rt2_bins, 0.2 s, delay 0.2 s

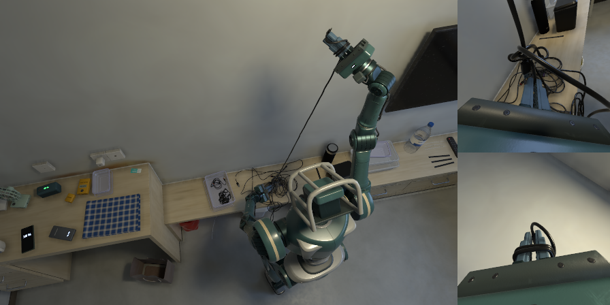R 367 -126 1363, 79 46 40, -25 -36 90, 9. L 466 -49 130, 30 -84 -45, -86 -3 -52, 4. Base. Camera -215 414 1998, 48 -15 -86, -40 -91 -7

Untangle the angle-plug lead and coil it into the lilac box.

0 128 128 128 128 128 128 255 128 128 128 128 128 128 255 128 128 128
